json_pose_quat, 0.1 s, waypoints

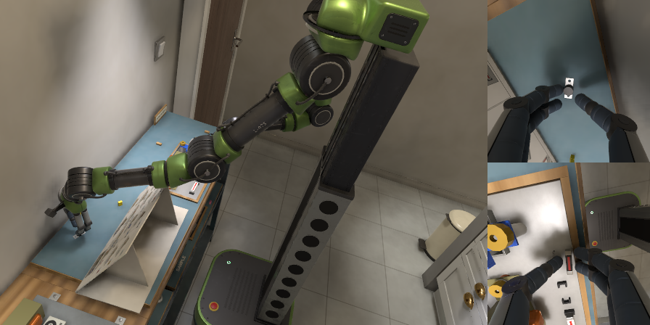R 348 -101 46, 0 0 -100, -100 9 0, 15, tips 0 -17 146, 12 16 146, -12 16 147. L 634 399 60, -8 4 -100, 90 -42 -9, 17, tips 0 17 145, 12 -16 147, -12 -16 147. Base. Camera 132 1035 1021, 6 -78 -62, -95 -24 21
{"right": {"position": [0.348, -0.101, 0.046], "rotation": [0.000, 0.675, -0.738, -0.001], "gripper": 0.015, "thumb": [0.000, -0.017, 0.146], "index": [0.012, 0.016, 0.146], "middle": [-0.012, 0.016, 0.147]}, "left": {"position": [0.634, 0.399, 0.060], "rotation": [0.038, -0.842, -0.538, 0.023], "gripper": 0.017, "thumb": [0.000, 0.017, 0.145], "index": [0.012, -0.016, 0.147], "middle": [-0.012, -0.016, 0.147]}, "base": [0.000, 0.000, 0.000]}

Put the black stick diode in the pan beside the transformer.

{"right": {"position": [0.357, -0.101, 0.044], "rotation": [0.000, 0.698, -0.716, 0.000]}, "left": {"position": [0.634, 0.399, 0.059], "index": [0.012, -0.015, 0.146]}}
